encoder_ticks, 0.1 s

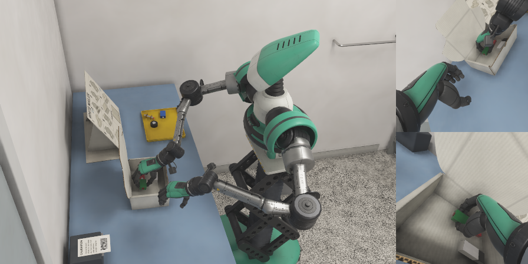R joints 77 20 -98 88 23 -69 90, 574 2 881, 21 -1 -98, 98 -6 21, 24, tips 16 30 123, 24 69 125, 7 68 124, -10 43 56, -22 42 51. L joints 34 75 -33 119 76 -48 3, 480 234 1001, 14 -10 -99, -81 56 -17, 52, tips 15 -13 124, 21 -80 125, 4 -80 125, -13 -81 121, -28 -83 109. Torso joints 302. Base. Camera 659 1248 2150, -20 -76 -62, -97 23 3
2921,2277,937,3050,2305,1259,3077,24,16,30,123,24,69,125,7,68,124,-10,43,56,-22,42,51,2437,2898,1670,3405,2908,1502,2081,52,15,-13,124,21,-80,125,4,-80,125,-13,-81,121,-28,-83,109,302,0,0,2048

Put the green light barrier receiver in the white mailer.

2909,2276,933,3040,2291,1270,3083,9,19,64,107,21,49,118,6,51,117,-11,43,56,-22,42,51,2437,2898,1670,3406,2908,1502,2082,52,15,-13,124,21,-80,125,4,-80,125,-13,-81,121,-28,-83,109,302,0,0,2048
